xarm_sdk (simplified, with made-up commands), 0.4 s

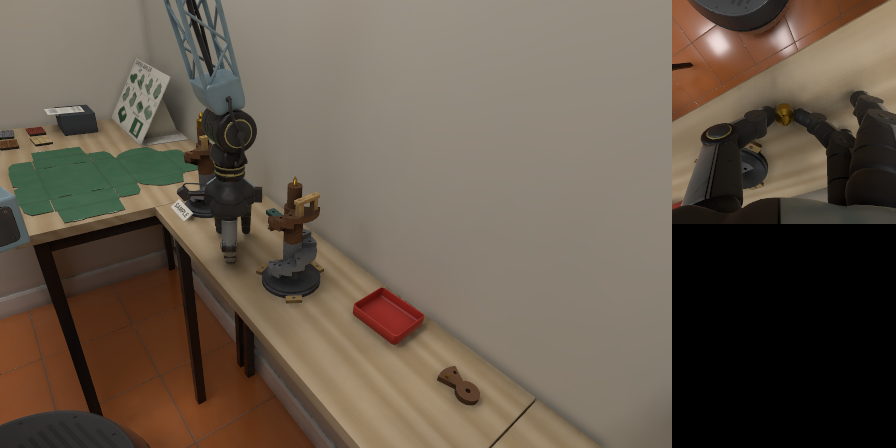R 510 -179 25, -1 2 -100, 73 68 1, 22, tips 0 -23 176, 30 95 176, 0 22 178, -30 94 176. Camera -22 -760 550, 74 44 -50, 55 -83 9
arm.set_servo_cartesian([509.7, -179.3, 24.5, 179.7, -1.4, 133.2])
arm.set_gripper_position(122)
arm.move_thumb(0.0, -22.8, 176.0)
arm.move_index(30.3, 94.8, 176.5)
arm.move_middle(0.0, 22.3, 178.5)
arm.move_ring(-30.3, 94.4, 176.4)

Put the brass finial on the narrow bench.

arm.set_servo_cartesian([509.8, -179.3, 32.8, 179.7, -1.4, 133.2])
arm.set_gripper_position(144)
arm.move_thumb(0.0, -25.3, 175.5)
arm.move_index(30.3, 94.4, 176.6)
arm.move_middle(0.0, 24.1, 178.0)
arm.move_ring(-30.3, 94.9, 176.4)
